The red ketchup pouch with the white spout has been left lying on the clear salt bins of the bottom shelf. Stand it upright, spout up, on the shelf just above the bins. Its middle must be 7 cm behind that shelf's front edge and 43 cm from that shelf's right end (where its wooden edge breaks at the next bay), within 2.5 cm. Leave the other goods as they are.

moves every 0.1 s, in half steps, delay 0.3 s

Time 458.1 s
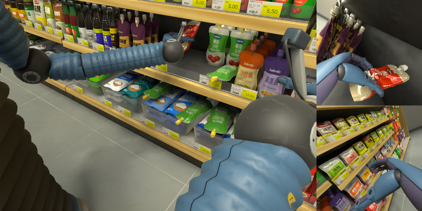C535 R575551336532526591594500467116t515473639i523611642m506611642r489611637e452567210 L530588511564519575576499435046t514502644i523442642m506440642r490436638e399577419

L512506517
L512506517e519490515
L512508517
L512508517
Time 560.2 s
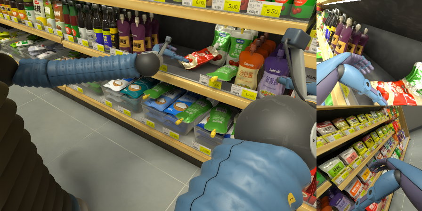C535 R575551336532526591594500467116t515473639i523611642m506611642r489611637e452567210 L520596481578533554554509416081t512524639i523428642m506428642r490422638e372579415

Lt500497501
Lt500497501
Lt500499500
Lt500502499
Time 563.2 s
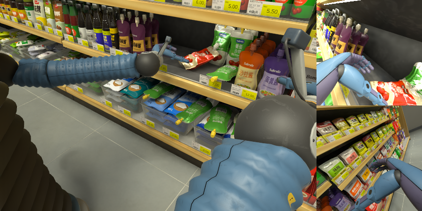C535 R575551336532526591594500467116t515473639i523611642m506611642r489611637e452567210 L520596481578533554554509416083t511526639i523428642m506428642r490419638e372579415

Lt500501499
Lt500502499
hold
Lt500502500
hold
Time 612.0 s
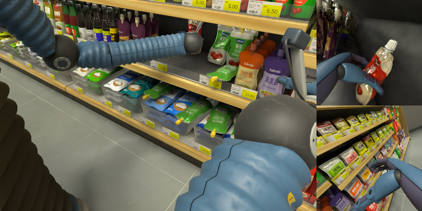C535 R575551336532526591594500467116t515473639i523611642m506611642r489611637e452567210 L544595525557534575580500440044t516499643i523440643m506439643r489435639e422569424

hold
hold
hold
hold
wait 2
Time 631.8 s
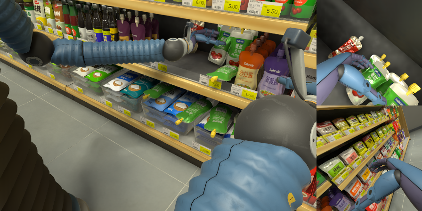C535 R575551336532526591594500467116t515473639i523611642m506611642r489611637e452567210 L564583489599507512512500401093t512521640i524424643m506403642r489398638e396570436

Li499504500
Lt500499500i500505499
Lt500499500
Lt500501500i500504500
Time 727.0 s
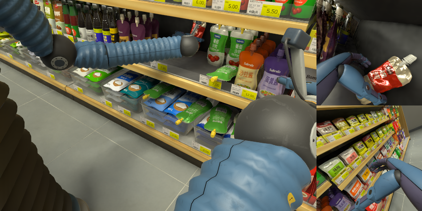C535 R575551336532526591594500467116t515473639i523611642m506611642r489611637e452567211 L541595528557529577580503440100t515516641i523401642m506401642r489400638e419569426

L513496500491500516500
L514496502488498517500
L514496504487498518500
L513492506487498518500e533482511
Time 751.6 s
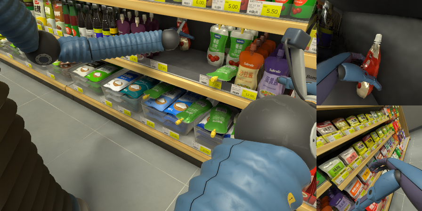C535 R575551336532526591594500467116t515473639i523611642m506611642r489611637e452567210 L536596535572536559562506421073t516488645i523400642m506400643r490396638e402569435

L496494500500498500500
L497494501
L497494501
hold
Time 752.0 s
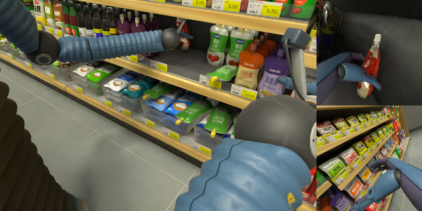C535 R575551336532526591594500467116t515473639i523611642m506611642r489611637e452567210 L535595535572536560562505422073t516488645i523400642m506400643r490396638e402569435

hold
L498496499
hold
hold
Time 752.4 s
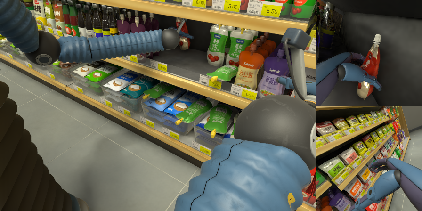C535 R575551336532526591594500467116t515473639i523611642m506611642r489611637e452567210 L535595536571536560563505422073t516488645i523400642m506400643r490396638e402569435

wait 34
Li500496500m500494500r500495500
hold
hold
Li500497500m500498499r500498500
Li500498500
hold
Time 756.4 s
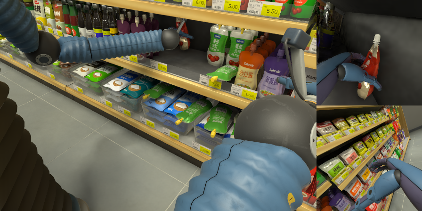C535 R575551336532526591594500467116t515473639i523611642m506611642r489611637e452567211 L535595536571536560563505422076t516487647i523396642m506395643r490392638e402569435

hold
hold
hold
L499494497498496499500
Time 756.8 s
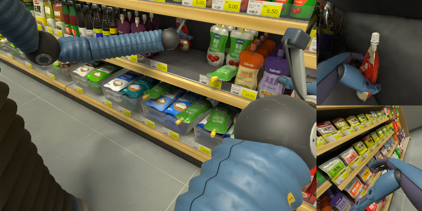C535 R575551336532526591594500467116t515473639i523611642m506611642r489611637e452567211 L535595536571536560563505422079t515487645i523394642m506394642r490390638e402569435

L501494494498492499500
L502494492498488499500
L501494494498486499500
L501492494498484499500
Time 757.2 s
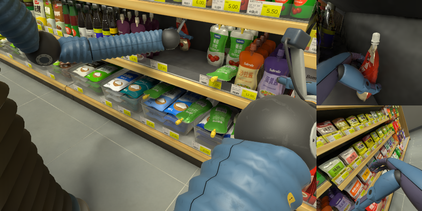C535 R575551336532526591594500467116t515473639i523611642m506611642r489611637e452567210 L535595535570536562565505424079t515487645i523394642m506394642r490390638e403569434

L502494492500484500500
L502494492500486500500
L500494496497486501500
L500494496497484501500e532494493
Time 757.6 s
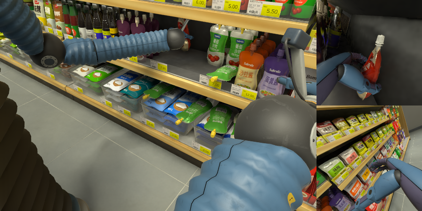C535 R575551336532526591594500467116t515473639i523611642m506611642r489611637e452567211 L535595535563537569573503432079t515487645i523394642m506394642r490390638e409570430

L501492494500484500500
L501494494500484500500
L501494494499486502500
L500492496499486502500
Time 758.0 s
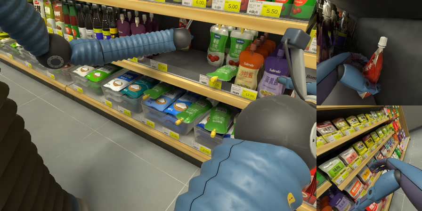C535 R575551336532526591594500467116t515473639i523611642m506611642r489611637e452567211 L535595534555538575580503440079t515487645i523394642m506394642r490390638e415569429

L500494496500484500500
L502494495498484499500
L501494494498484499500
L499492497500486500500
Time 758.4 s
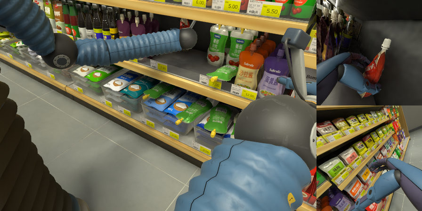C535 R575551336532526591594500467116t515473639i523611642m506611642r489611637e452567211 L535594534546538580586503449079t515487645i523394642m506394642r490390638e422568426

L500494496499486502500
L500494496499484502500
L502492495500484500500
L502494496498486499500
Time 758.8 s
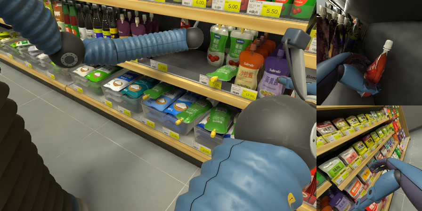C535 R575551336532526591594500467116t515473639i523611642m506611642r489611637e452567211 L534594533537539584591503459079t515488645i523394642m506394642r490390638e428566424

L500494496498486499500
L499494497500484500500
L502492496499484502500
L500494496499486502500
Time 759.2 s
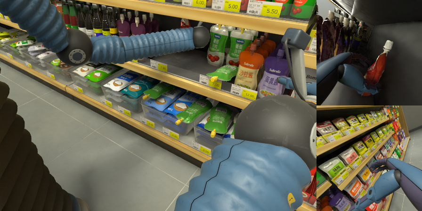C535 R575551336532526591594500467116t515473639i523611642m506611642r489611637e452567211 L534594532528540587595503469079t515488645i523394642m506394642r490390638e435564423

L500494496500490500500
hold
hold
hold
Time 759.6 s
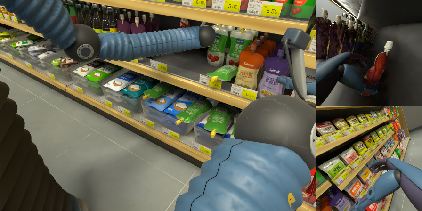C535 R575551336532526591594500467116t515473639i523611642m506611642r489611637e452567211 L534594532519540590598503478079t515488645i523394642m506394642r490390638e442560422

hold
hold
hold
hold
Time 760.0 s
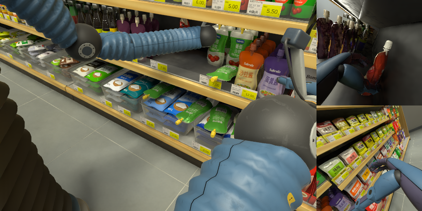C535 R575551336532526591594500467116t515473639i523611642m506611642r489611637e452567211 L534594532518540590598503479079t515488645i523394642m506394642r490390638e442560422

hold
hold
hold
hold
hold
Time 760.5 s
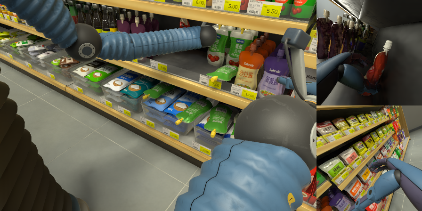C535 R575551336532526591594500467116t515473639i523611642m506611642r489611637e452567211 L534594532518540590598503479079t515488645i523394642m506394642r490390638e442560422

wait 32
L500494500
L502494501500498500500
hold
L500494500
hold
L499496502
L500496500
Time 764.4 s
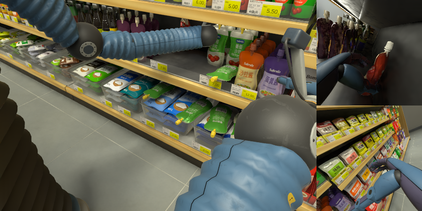C535 R575551336532526591594500467116t515473639i523611642m506611642r489611637e452567211 L535594532517541590598503480079t515488645i523394642m506394642r490390638e443559422

L500494500
L500494500
hold
hold
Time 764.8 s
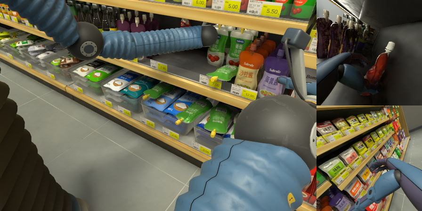C535 R575551336532526591594500467116t515473639i523611642m506611642r489611637e452567211 L535594533517541590598503480079t515488645i523394642m506394642r490390638e443559423

hold
hold
hold
hold
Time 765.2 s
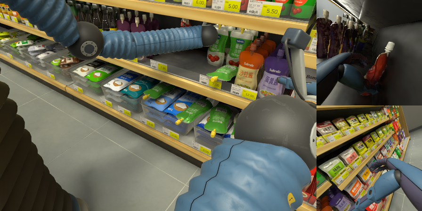C535 R575551336532526591594500467116t515473639i523611642m506611642r489611637e452567211 L535594533517541590598503480079t515488645i523394642m506394642r490390638e444559423

hold
hold
hold
hold
L500496500
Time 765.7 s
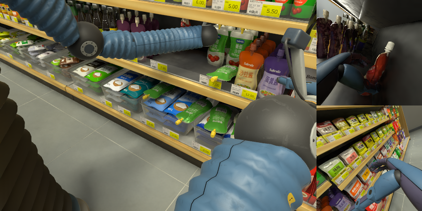C535 R575551336532526591594500467116t515473639i523611642m506611642r489611637e452567211 L535594533517541590598503480079t515488645i523394642m506394642r490390638e444559423

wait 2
L499494502500502500500
hold
L499496502
hold
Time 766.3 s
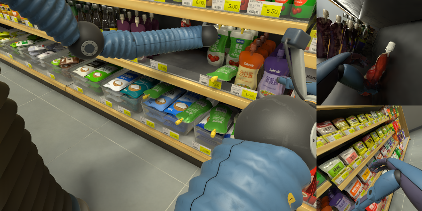C535 R575551336532526591594500467116t515473639i523611642m506611642r489611637e452567211 L535594533518541590598503479079t515488645i523394642m506394642r490390638e444559423

hold
L500494500
hold
hold
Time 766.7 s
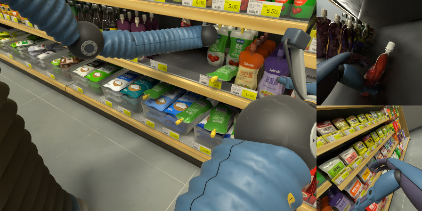C535 R575551336532526591594500467116t515473639i523611642m506611642r489611637e452567211 L535594534518541590598503479079t515488645i523394642m506394642r490390638e444559423

hold
hold
hold
hold
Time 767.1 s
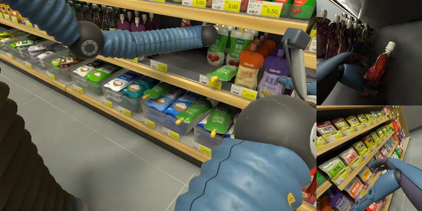C535 R575551336532526591594500467116t515473639i523611642m506611642r489611637e452567211 L535594534518541590598503479079t515488645i523394642m506394642r490390638e444559423

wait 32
Lt500500501
Lt500499503
Lt500499501
Lt500499501
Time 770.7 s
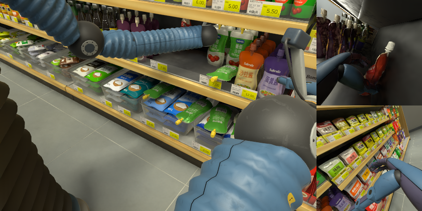C535 R575551336532526591594500467116t515473639i523611642m506611642r489611637e452567211 L535594534518541590598503479079t515488645i523394642m506394642r490390638e444559423

Lt500499501
Lt500499501
hold
hold
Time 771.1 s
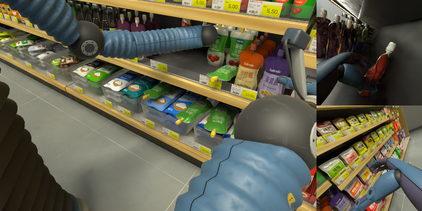C535 R575551336532526591594500467116t515473639i523611642m506611642r489611637e452567211 L535594534518541590598503479080t515489647i523394642m506394642r490390638e444559423

hold
hold
hold
hold
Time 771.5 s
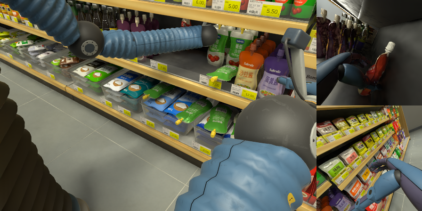C535 R575551336532526591594500467116t515473639i523611642m506611642r489611637e452567211 L535594534518541590598503479080t515488648i523394642m506394642r490390638e444559423

hold
hold
hold
hold
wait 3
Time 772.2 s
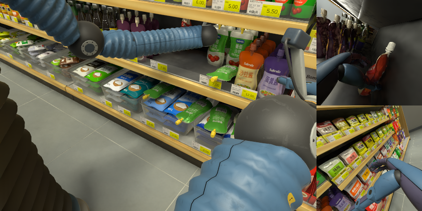C535 R575551336532526591594500467116t515473639i523611642m506611642r489611637e452567211 L535594534518541590598503479080t515488648i523394642m506394642r490390638e444559423

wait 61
L498494499500502500500
hold
L501496498500502500500
L501496498500504500500
hold
L498494499500502500500
L501494498500502500500e498496508
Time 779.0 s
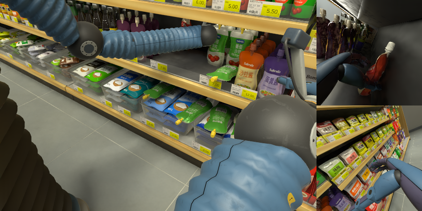C535 R575551336532526591594500467116t515473639i523611642m506611642r489611637e452567211 L536594534520541589597503477079t515488648i523394642m506394642r490390638e443559423

L501494498500504500500
L500494500
L500494500500502500500
Lt500499500
